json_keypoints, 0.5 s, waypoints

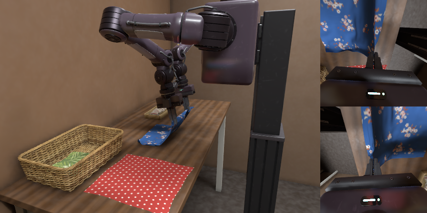R 269 -191 127, -21 0 -98, 98 1 -21, 2. L 266 14 126, -21 0 -98, -98 -1 21, 2. Base. Camera -73 930 489, 39 -88 -29, -92 -40 -3
{"right": {"points": [294.6, -190.9, 244.2, 258.7, -191.1, 129.2, 280.0, -191.0, 124.6]}, "left": {"points": [291.4, 13.9, 243.8, 255.6, 14.2, 128.7, 277.1, 14.3, 124.1]}, "base": [0.0, 0.0, 0.000]}

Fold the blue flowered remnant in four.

{"right": {"points": [328.0, -186.3, 233.9, 291.3, -187.8, 119.1, 313.7, -186.8, 114.2]}, "left": {"points": [319.3, 17.1, 229.0, 283.0, 16.3, 114.1, 305.0, 17.2, 109.3]}, "base": [0.0, 0.1, 0.000]}
